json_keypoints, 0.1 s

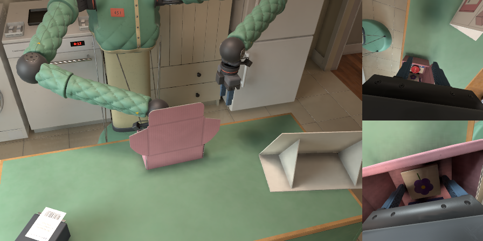R 813 55 22, 0 0 -100, -99 -11 0, 96. L 799 323 247, 0 0 -100, 99 10 0, 50. Base. Camera 1851 -88 1092, -74 17 -66, 20 98 3
{"right": {"points": [813.1, 55.2, 142.0, 870.3, 61.1, 21.7, 754.8, 48.2, 22.2]}, "left": {"points": [798.7, 322.6, 366.9, 833.3, 326.2, 246.9, 763.8, 319.0, 246.9]}, "base": [0.0, 0.0, 0.000]}

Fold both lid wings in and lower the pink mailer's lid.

{"right": {"points": [809.4, 53.3, 189.9, 866.8, 59.3, 69.7, 751.3, 46.4, 70.1]}, "left": {"points": [798.9, 322.4, 366.9, 833.5, 326.1, 246.8, 763.9, 318.9, 246.9]}}
